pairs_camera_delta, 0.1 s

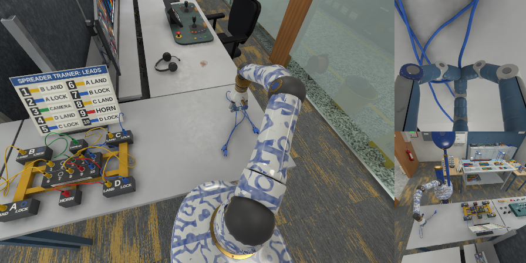R 208 -119 984, -1 58 82, -94 -28 18, 0, tips 0 -8 132, 7 4 133, -6 4 132. Base. Camera 1585, 0 -58 -81

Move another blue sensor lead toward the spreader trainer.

position x=+0 y=+0 z=+0 thumb thumb_x=+0 thumb_y=+7 thumb_z=-5 index index_x=-12 index_y=-7 index_z=-10 middle middle_x=+10 middle_y=-6 middle_z=-9 | base forward=+0 left=+0 turn_left=+0.0
